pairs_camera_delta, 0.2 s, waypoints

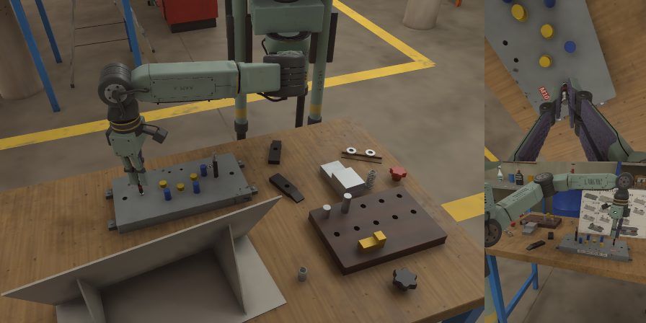R -245 35 957, 2 76 65, -13 64 -76, 8. Base. Camera 731, -2 -76 -65

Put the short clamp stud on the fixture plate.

position x=+0 y=+2 z=-1 rotation rx=+0.4 ry=+13.4 rz=+11.3 grip=-8 | base forward=+0 left=+0 turn_left=+0.0
